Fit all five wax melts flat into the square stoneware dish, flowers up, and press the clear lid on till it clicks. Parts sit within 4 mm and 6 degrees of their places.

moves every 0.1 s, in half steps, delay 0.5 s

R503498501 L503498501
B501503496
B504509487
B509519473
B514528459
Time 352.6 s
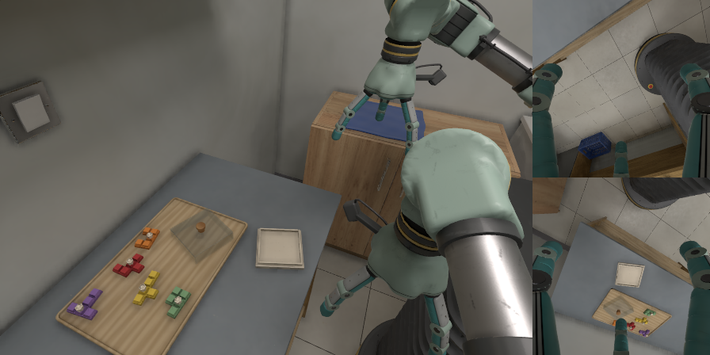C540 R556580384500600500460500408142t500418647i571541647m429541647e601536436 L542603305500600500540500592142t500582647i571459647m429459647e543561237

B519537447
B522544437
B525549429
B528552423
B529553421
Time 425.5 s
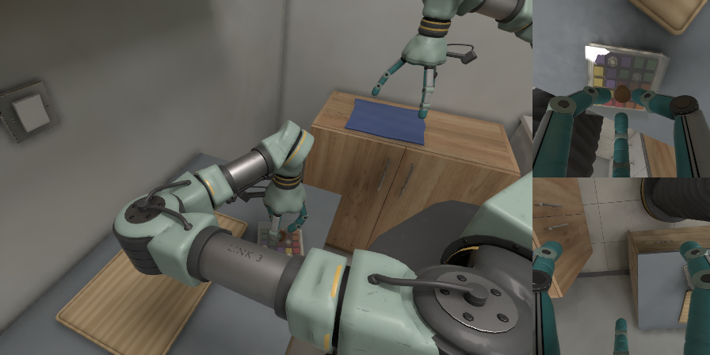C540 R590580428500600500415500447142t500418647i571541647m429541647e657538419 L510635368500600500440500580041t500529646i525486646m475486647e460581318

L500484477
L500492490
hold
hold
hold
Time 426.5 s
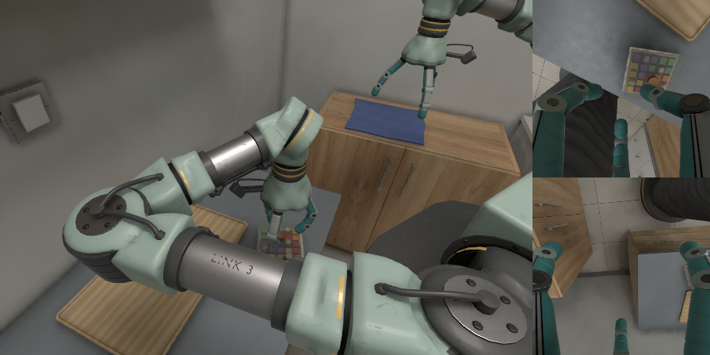C540 R590580428500600500415500447142t500418647i571541647m429541647e657538419 L509619352500600500440500580052t500534646i530483647m471483646e456572308

hold
hold
hold
hold
hold
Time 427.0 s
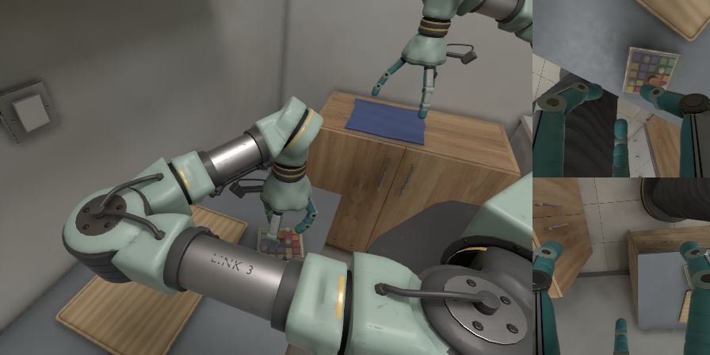C540 R590580428500600500415500447142t500418647i571541647m429541647e657538419 L509619352500600500440500580052t500534646i530483647m471483646e456572308

done
